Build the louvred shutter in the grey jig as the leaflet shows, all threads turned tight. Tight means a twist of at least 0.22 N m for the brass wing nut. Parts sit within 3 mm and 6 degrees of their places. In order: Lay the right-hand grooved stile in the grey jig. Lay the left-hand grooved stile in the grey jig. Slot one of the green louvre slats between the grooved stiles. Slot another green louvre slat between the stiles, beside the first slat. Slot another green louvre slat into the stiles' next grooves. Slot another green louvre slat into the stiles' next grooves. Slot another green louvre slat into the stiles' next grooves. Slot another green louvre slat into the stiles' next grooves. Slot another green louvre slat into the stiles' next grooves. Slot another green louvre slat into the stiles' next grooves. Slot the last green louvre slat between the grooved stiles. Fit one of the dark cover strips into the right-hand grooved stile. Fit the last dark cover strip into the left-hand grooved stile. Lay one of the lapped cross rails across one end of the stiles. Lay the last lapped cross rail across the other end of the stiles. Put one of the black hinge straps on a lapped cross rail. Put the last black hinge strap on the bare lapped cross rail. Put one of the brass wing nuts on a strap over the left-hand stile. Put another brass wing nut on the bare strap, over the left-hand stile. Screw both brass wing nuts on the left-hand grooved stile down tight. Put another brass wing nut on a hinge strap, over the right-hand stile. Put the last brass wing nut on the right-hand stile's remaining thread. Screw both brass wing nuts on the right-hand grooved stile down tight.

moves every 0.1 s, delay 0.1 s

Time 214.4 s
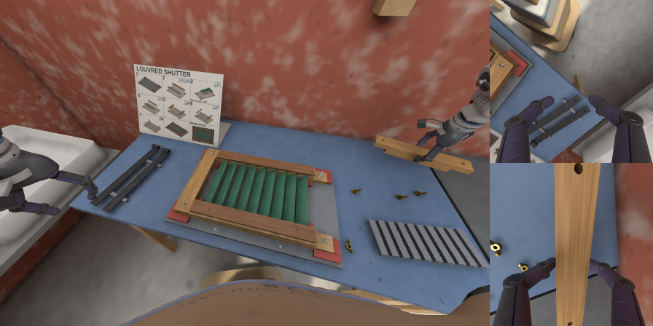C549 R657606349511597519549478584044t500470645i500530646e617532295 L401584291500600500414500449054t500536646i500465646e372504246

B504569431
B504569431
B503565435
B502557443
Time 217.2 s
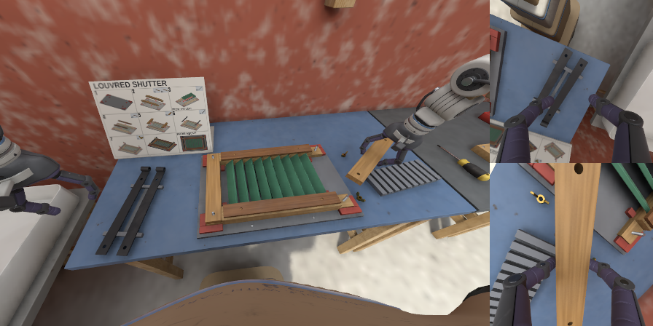C549 R611606344487598514430481569044t500470645i500530646e626526281 L402585291500600500414500449054t500536646i500465646e370504249

R464498495500471500500
R464497495500471500500
R464497495500471500500e483492515
R464497496499472500500e480492517
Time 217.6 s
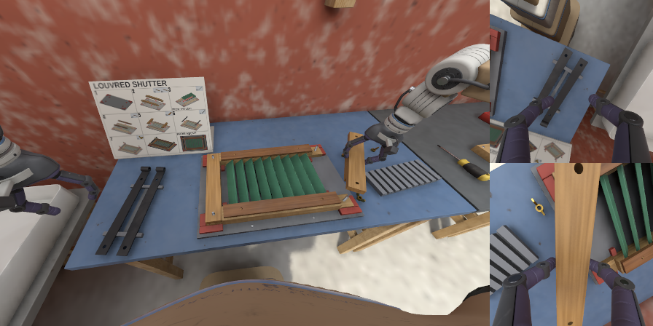C549 R594606342482598506407481530044t500470645i500530646e620524287 L402585291500600500414500449054t500536646i500465646e370504249

R464497496500471499500e479493517
R467500496500474499500e479496516
R472504496500477500500e481498514
R483509497500486500500
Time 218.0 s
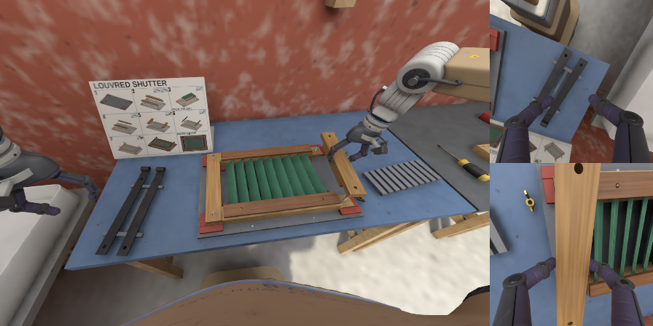C550 R582606341483598500402483497044t500470645i500530646e614521291 L402585291500600500414500449054t500536646i500465646e371504249

R493512498
R500509498
R501504498
hold
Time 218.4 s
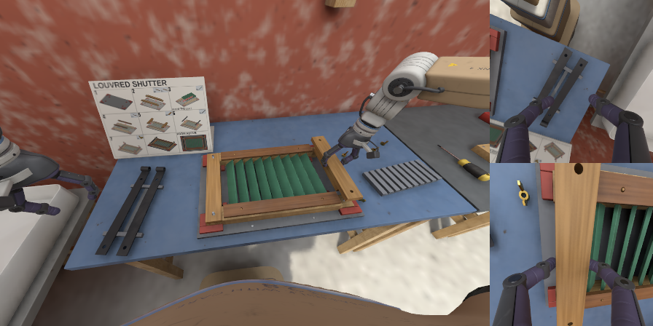C550 R579611341483598498402483489044t500470645i500530646e611523294 L402584291500600500414500449054t500536646i500465646e370504249

hold
hold
hold
hold
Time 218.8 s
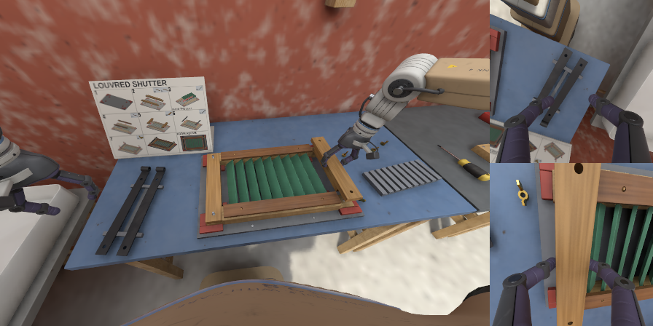C550 R579611341483598498402482489044t500470645i500530646e611523294 L402584291500600500414500449054t500536646i500465646e371504249

R502497500
hold
hold
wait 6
R500499498499500500500
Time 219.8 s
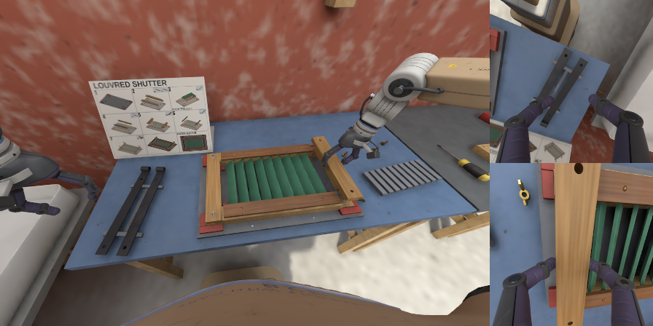C550 R580611341483598498402482489044t500470645i500530646e611523294 L402584291500600500414500449054t500536646i500465646e370504249

R500501498498499500500
R500502499498499501500
R500502500
R500501499
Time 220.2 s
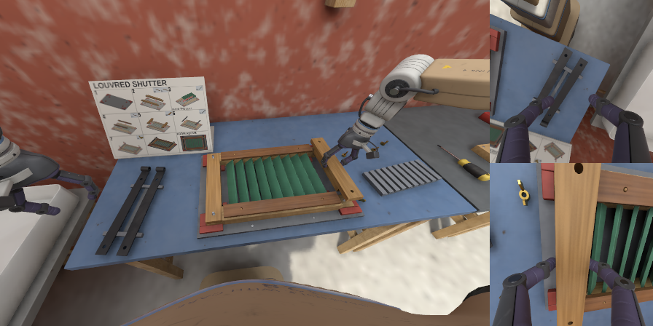C550 R580612341482598496402481488044t500470645i500530646e610524295 L402584291500600500414500449054t500536646i500465646e371504249

R499500498
R499500497
R500500497
hold
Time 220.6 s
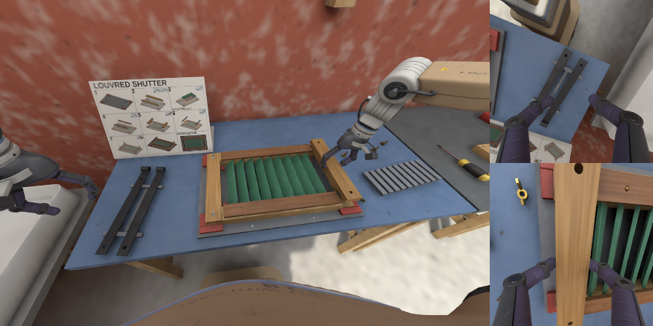C550 R579613341482598496402481488044t500470645i500530646e610525295 L402584291500600500414500449054t500536646i500465646e371504249

R502499499
hold
hold
R499499498
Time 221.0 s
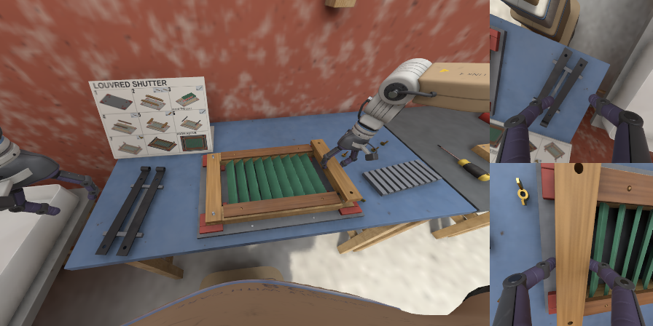C550 R580614341482598496402481488044t500470645i500530646e610525295 L402584291500600500414500449054t500536646i500465646e370504249

hold
R499499498
R500499497
hold
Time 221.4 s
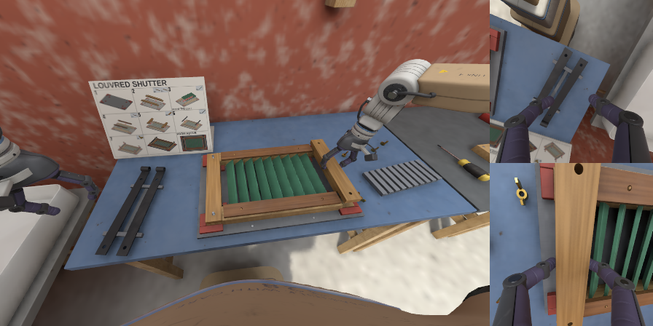C550 R580614340482598496402481488044t500470645i500530646e610525295 L402584291500600500414500449054t500536646i500465646e371504249

R501499498
R501500499
R501502499501500500500
R500503499502500500500
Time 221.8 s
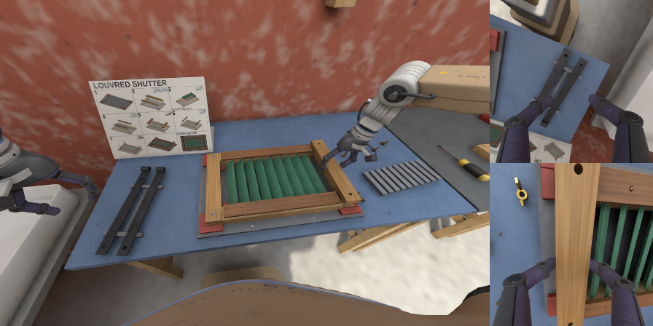C550 R580615340482598496402481488044t500470645i500530646e611526295 L402584291500600500414500449054t500536646i500465646e370504249

R500503499
R500504499
R500504499
R500504499
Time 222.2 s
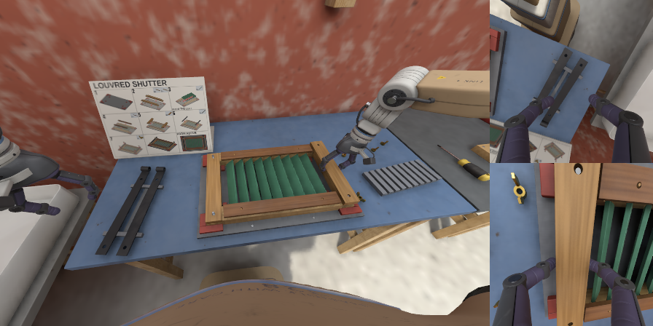C550 R580618341482598498402482488044t500470645i500530646e611527295 L402584291500600500414500449054t500536646i500465646e370504249

R500503499
R500504499
R500504498
R500503498
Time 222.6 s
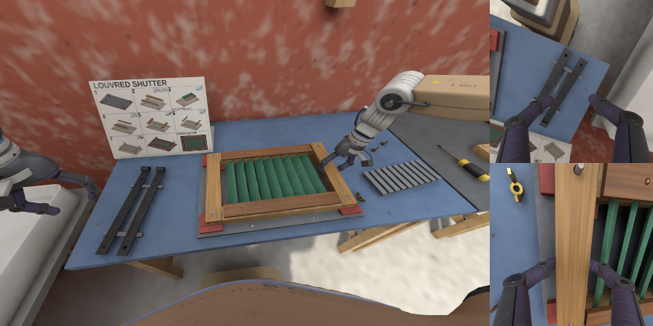C550 R580620341482598498402482488044t500470645i500530646e611529295 L402584291500600500414500449054t500536646i500465646e371504249

R500501499
R499500499
hold
hold
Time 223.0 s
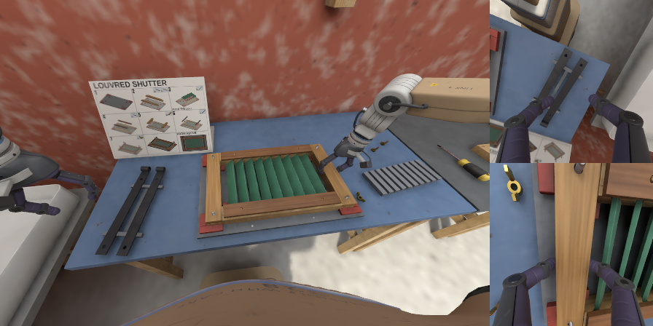C549 R580621341482598498402481488044t500470645i500530646e611529295 L402584291500600500414500449054t500536646i500465646e371504249

hold
Rt500516496i500477493
Rt500503500i500496500
Rt500498500i500502500
Rt500497500i500504500
Rt500497500
Rt500498500i500502500
Ri500502500
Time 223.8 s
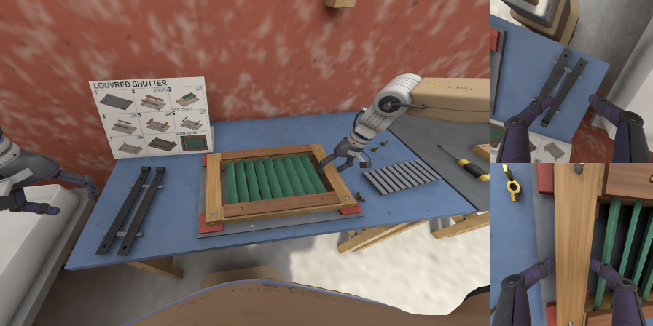C549 R580621341482598498402482488053t500465646i500535646e611529295 L402584291500600500414500449054t500536646i500465646e371504249

Rt500499500
Rt500499500
hold
Rt500499500
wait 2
R500488499 L508512508500509500500t500495500i500504500
R500476498 L515526518500519500500
R500462496500501500500 L520536526500526500500i500505500
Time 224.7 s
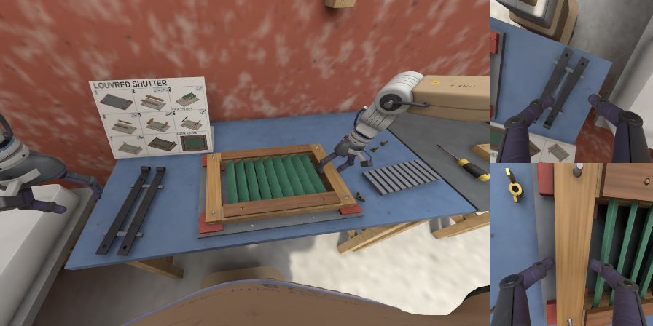C549 R580617341482598498402482488054t500464646i500535646e612527295 L405590295500600499408500460049t500532646i500467646e373505255

R501455490500503499500 L521538528501529500500t500495500i500504500
R502454473500510496500e515475482 L522540526501530500500i500504500e519521540
R504458456500517493500e520473474 L520539523501527499500i500504500
R505461444499522491500e518469470 L514534515501518499500t500491498i500514497
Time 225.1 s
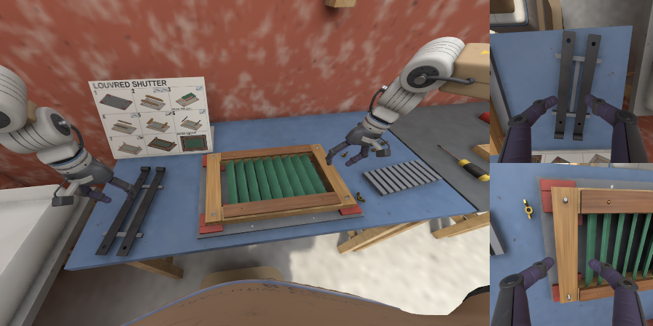C550 R580599331487599501401487501054t500464646i500535646e618517286 L413606306500600499400500499040t500528646i500471646e381512270

R505464443498522491500e512469471 L506526507t500498500i500503500e505521514
R504469450497520492500e505472477 L501517501t500501501i500499501e499519507
R503475460497516494500e501477483 L499510500e498514503
R502483473497511496500e499483489
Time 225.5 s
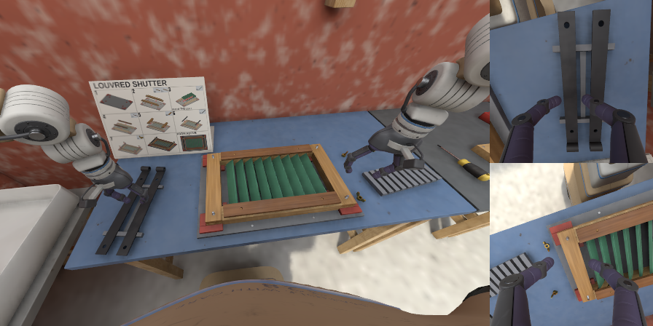C549 R582588313497600502404497526054t500464646i500535646e622508277 L415614308500600499400500505034t500526646i500475646e382518274

R501491485498506498500e497489495 Lt500501500
R501495493 L501499499
R500498496
R500499498
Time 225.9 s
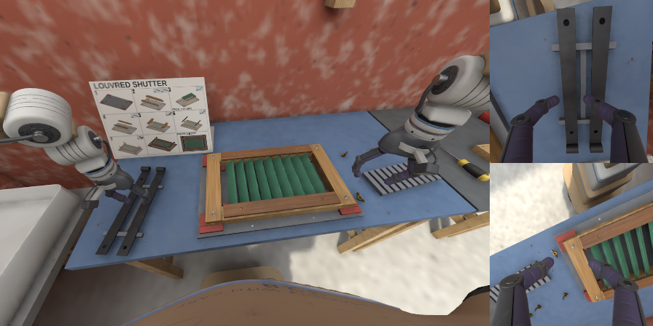C549 R583585308500600500406500533054t500464646i500535646e623504273 L415615308500600500400500505037t500527646i500473647e382520274

hold
hold
hold
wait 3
L500506507
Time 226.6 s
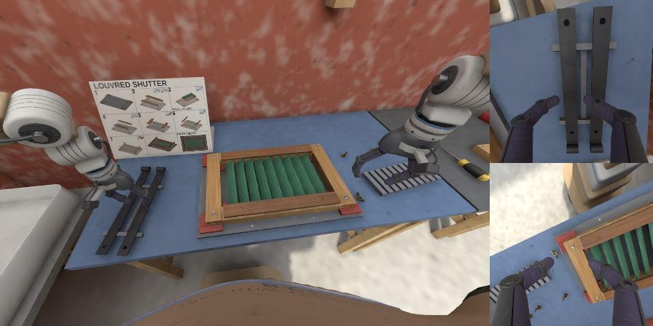C549 R583585308500600500406500533054t500464646i500535646e622504273 L415615308500600500400500505038t500527646i500473647e381519274

L501513514
L502516515
L502516512
L501515507
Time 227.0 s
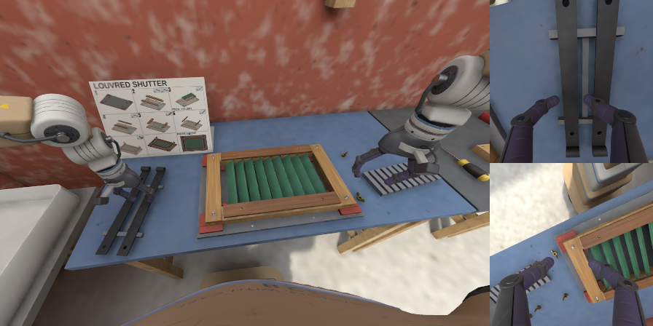C550 R583585308500600500406500533054t500464646i500535646e622504273 L416620313500600499400500505038t500527646i500473647e384522278

L500514502t500494500i500506500
L500509499
L500505498
Lt500494500i500501500
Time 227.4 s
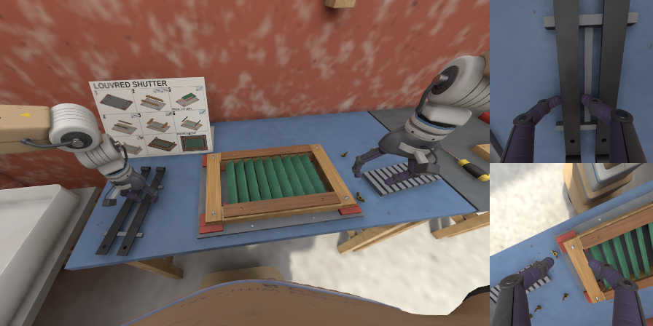C549 R583585308500600500406500533054t500464646i500535646e623504273 L416626315500600500400500505029t500522646i500477647e386526280

L500500499t500495499i500507498
Lt500486495i500520492
Lt500478490i500533484
Lt500476488i500536481
Lt500476489i500536482
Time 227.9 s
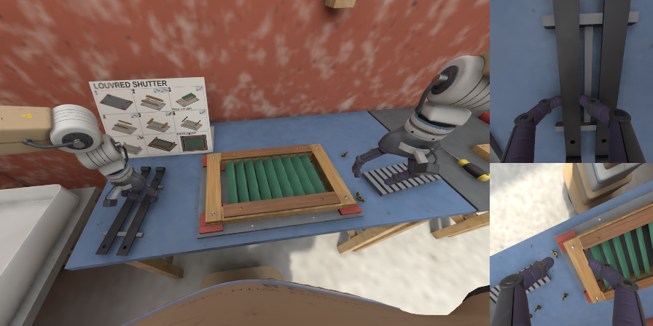C549 R583585308500600500406500533054t500464646i500535646e622504273 L416626315500600500400500505024t500519646i500479646e386527280

L500497499
L500485499
L501471499
L504462500
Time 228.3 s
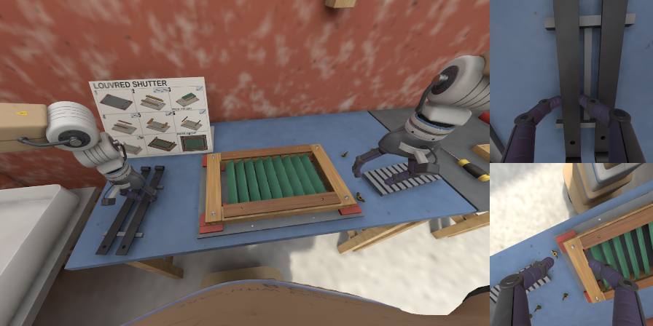C550 R583585308500600500406500533054t500464646i500535646e623504273 L416623315500600500400500505023t500519645i500479646e386526279

L509462502
L523473508500498500500e520485510
L538486513500496500500e533492520
L547494517500495500500e541499525
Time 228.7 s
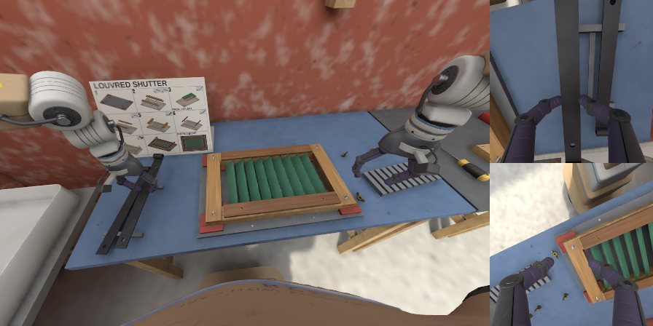C549 R583585308500600500406500533054t500464646i500535646e623504273 L425610318500600500400500502023t500519645i500479646e392517282

L550496518500496500500e544502524
L551497517500496500500e547504522
L549498516500496500500e548504518
R499498498 L550497517501495500500
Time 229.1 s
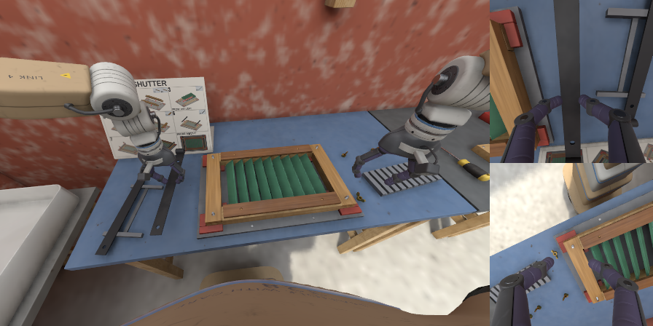C550 R583585308500600500406500533054t500464646i500535646e622504273 L445610325500600499400499496023t500519645i500479646e411518290

L549497517501495499500
L549498517500496499500
L547498517501496500500
L535500512501497500500
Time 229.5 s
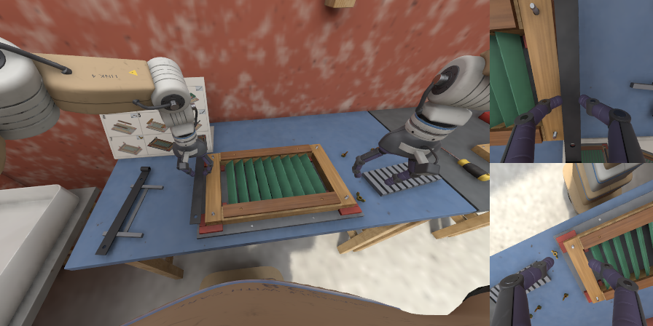C550 R583585308500600500406500533054t500464646i500535646e622504273 L464610332500600499400500491023t500519645i500479646e427521293

L521502507
L507502502
L500502499
hold
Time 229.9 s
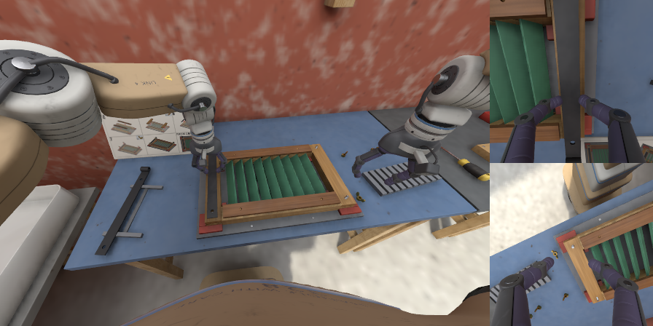C550 R583585308500600500406500533054t500464646i500535646e622503273 L471611335500600500401500489023t500519645i500479646e440524293

hold
hold
hold
hold
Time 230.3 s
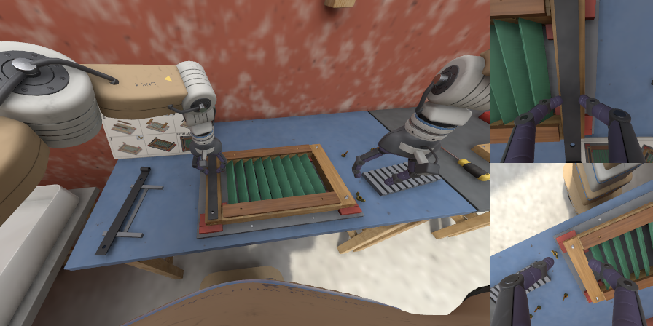C550 R583585308500600500406500533054t500464646i500535646e622503273 L472612335500600500401500489023t500519645i500479646e440524293

hold
L498498498
hold
L498497498
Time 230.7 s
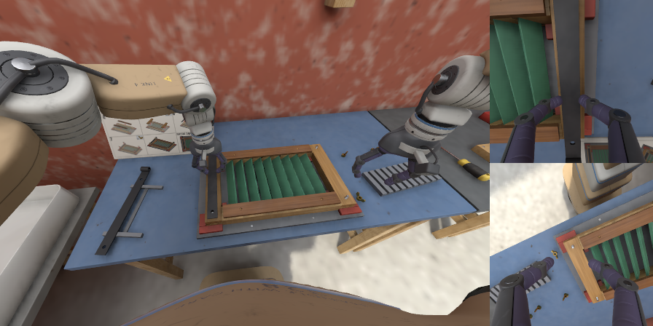C550 R583585308500600500406500533054t500464646i500535646e622503273 L471612335500600500401500489023t500519645i500479646e439524293

hold
hold
hold
hold
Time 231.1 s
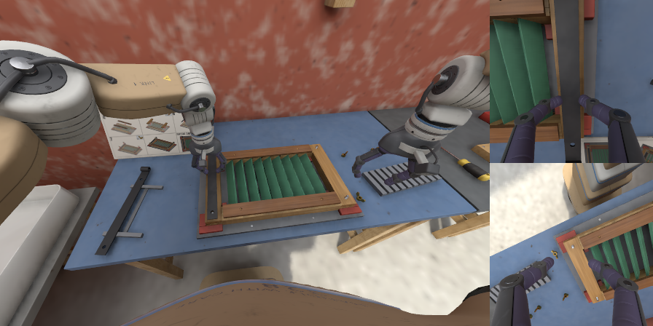C550 R583585308500600500406500533054t500464646i500535646e622503273 L471611335500600500401500489023t500519645i500479646e439524293

hold
hold
hold
hold
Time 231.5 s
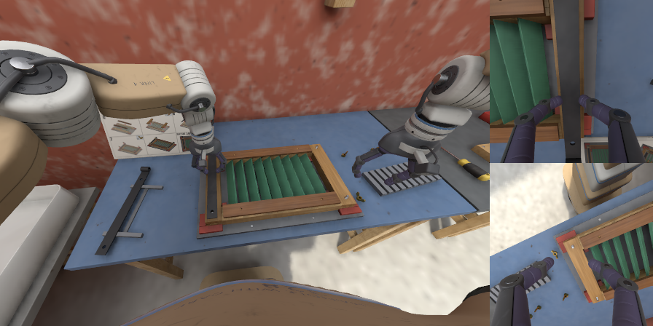C550 R583585308500600500406500533054t500464646i500535646e622503273 L471611335500600500401500489023t500519645i500479646e439524293

L499499498
L498501498499500500500
L498502498
L498502498
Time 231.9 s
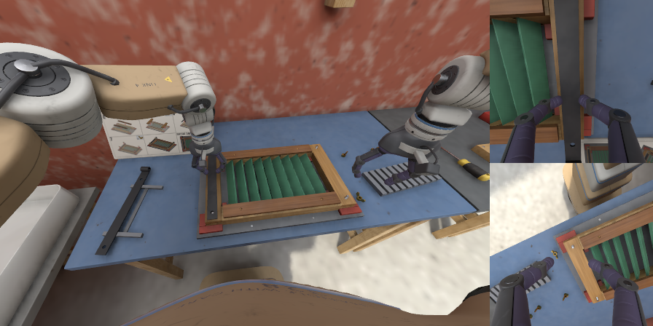C550 R583585308500600500406500533054t500464646i500535646e622503273 L471612335500600499401500489023t500519645i500479646e440525293

L499501498500500499500
L498500498
L498499497
L499499496
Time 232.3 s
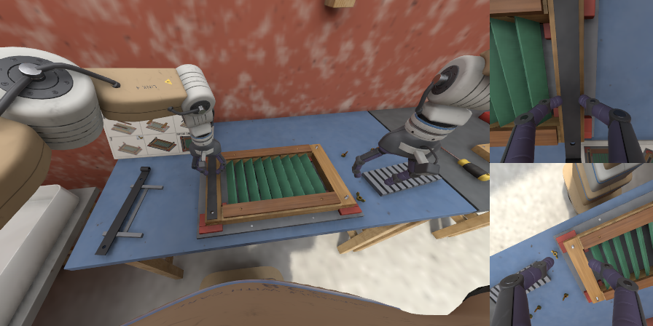C550 R583585308500600500406500533054t500464646i500535646e622503273 L471613335501600499401500489023t500519645i500479646e439526294

L500499497
L501500498
L500499499
L499499500
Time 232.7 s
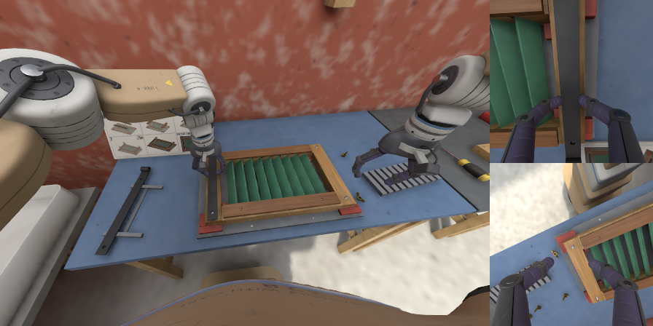C550 R583585308500600500406500533054t500464646i500535646e622503273 L471614335501600499401500489023t500519645i500479646e439526294

L497499500
L497499498
L498499497
L499499497
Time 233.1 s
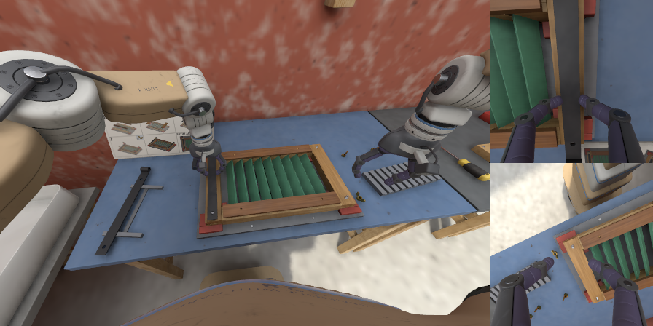C550 R583585308500600500406500533054t500464646i500535646e622503273 L471614335501600499401500489023t500519645i500479646e439527294

L500499497
L500499498
L500499499
L499499499499500500500
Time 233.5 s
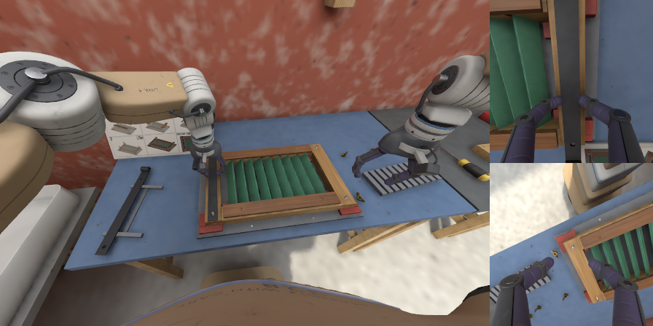C550 R583585308500600500406500533054t500464646i500535646e622503273 L471615335500600499401500489023t500519645i500479646e440527294

L499499498498500500500
hold
L498498498499500500500
hold
